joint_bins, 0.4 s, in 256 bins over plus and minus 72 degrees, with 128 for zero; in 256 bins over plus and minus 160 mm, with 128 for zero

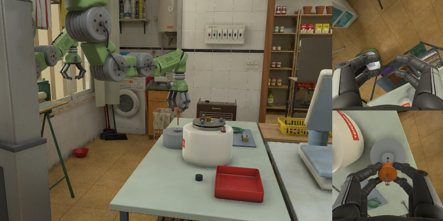R joints 3 31 48 21 43 -124 -43, 648 -225 189, 0 0 -100, 12 99 0, 22, tips 20 -19 145, 18 19 145, -18 18 146, -18 -18 146. L joints 23 9 84 24 109 161 -113, 525 388 304, 0 0 -100, 95 -31 0, 30, tips 18 23 131, 18 -23 131, -18 -23 131, -18 23 131. Torso joints 780. Base. Camera -651 -946 503, 83 51 -21, 52 -85 1

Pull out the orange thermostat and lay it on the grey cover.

128 126 126 130 126 132 126 12 128 128 128 128 128 128 128 128 128 128 128 128 128 128 128 128 128 128 128 59 128 128 128 128 128 128 128 128 128 128 128 128 128 128 128 128
